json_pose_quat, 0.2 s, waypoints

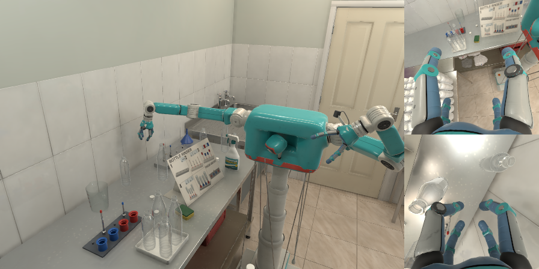R 230 -842 306, 6 -18 -98, -35 -92 14, 42, tips 0 -28 123, 27 0 123, 0 28 124, -28 0 123. L 456 227 577, 7 -74 -67, -86 -39 34, 126, tips 0 73 123, 73 0 123, 0 -73 123, -73 0 123. Base. Camera 1560 261 1041, -82 -42 -39, -46 89 1
{"right": {"position": [0.230, -0.842, 0.306], "rotation": [0.082, 0.980, -0.176, 0.045], "gripper": 0.042, "thumb": [0.000, -0.028, 0.123], "index": [0.027, 0.000, 0.123], "middle": [0.000, 0.028, 0.124], "ring": [-0.028, 0.000, 0.123]}, "left": {"position": [0.456, 0.227, 0.577], "rotation": [0.338, 0.802, -0.437, 0.230], "gripper": 0.126, "thumb": [0.000, 0.073, 0.123], "index": [0.073, 0.000, 0.123], "middle": [0.000, -0.073, 0.123], "ring": [-0.073, 0.000, 0.123]}, "base": [0.000, 0.000, 0.000]}

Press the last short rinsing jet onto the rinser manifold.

{"right": {"thumb": [0.000, -0.027, 0.123]}, "left": {"position": [0.457, 0.227, 0.577]}, "base": [0.057, 0.000, 0.006]}
